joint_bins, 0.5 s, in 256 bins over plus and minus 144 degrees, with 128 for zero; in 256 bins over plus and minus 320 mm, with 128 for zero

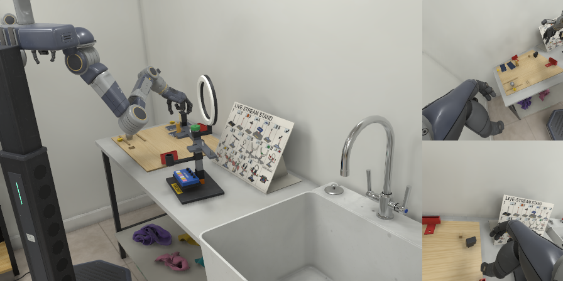R joints 78 40 -84 109 8 -86 82, 481 -354 245, 25 14 -96, 49 -87 0, 60, tips 15 10 125, 24 85 126, 6 84 125, -10 40 66, -21 39 60. L joints 76 67 -30 110 95 -115 4, 348 329 493, -8 -16 -98, -91 42 0, 55, tips 15 -12 125, 24 -82 126, 6 -82 126, -10 -40 66, -21 -39 59. Torso joints 741. Base. Camera -1112 -1471 828, 80 48 -36, 49 -87 -8

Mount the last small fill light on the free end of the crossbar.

115 124 133 114 117 125 147 159 128 128 128 128 128 128 128 128 128 128 128 128 128 128 128 128 128 128 128 128 128 128 147 128 128 128 128 128 128 128 128 128 128 128 128 128 128 128 128 128 128 128
